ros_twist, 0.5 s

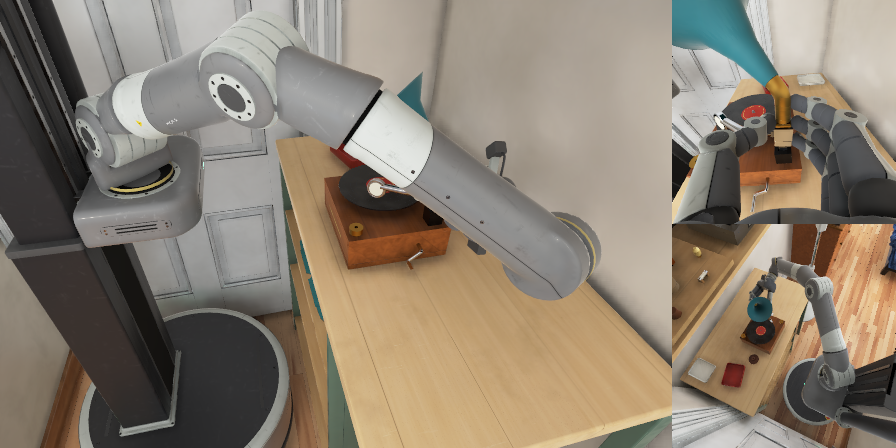R 602 -187 161, 1 97 -25, 99 -4 -12, 18, tips 0 -22 175, 30 14 177, 0 19 177, -30 21 177. Base. Camera 282 -742 550, 17 77 -62, 98 -21 1

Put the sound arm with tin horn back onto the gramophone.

twist: {linear: {x: -0.011, y: -0.011, z: -0.037}, angular: {x: 0.19, y: -0.15, z: 0.00}}
gripper: {position: 0.003}
thumb: {thumb_x: 0.000, thumb_y: 0.000, thumb_z: 0.000}
index: {index_x: 0.000, index_y: 0.000, index_z: 0.000}
middle: {middle_x: 0.000, middle_y: 0.000, middle_z: 0.000}
ring: {ring_x: 0.000, ring_y: 0.000, ring_z: 0.000}
cmd_vel: {linear: {x: 0.000, y: 0.000}, angular: {z: 0.000}}
